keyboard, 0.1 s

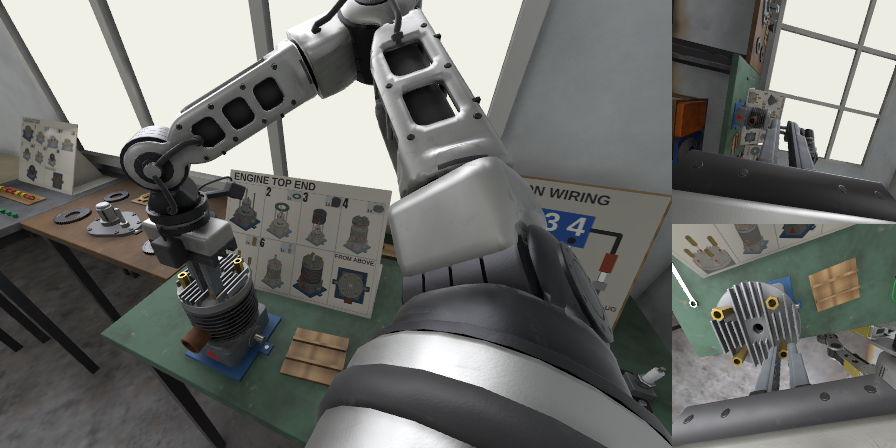R -203 312 285, 0 100 0, 94 0 -35, 12. L -516 307 -104, 16 0 99, 0 -100 0, 13. Base. Head -60 34. Camera 527, 0 57 82, 100 0 0

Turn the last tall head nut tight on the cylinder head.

R> e11 x4
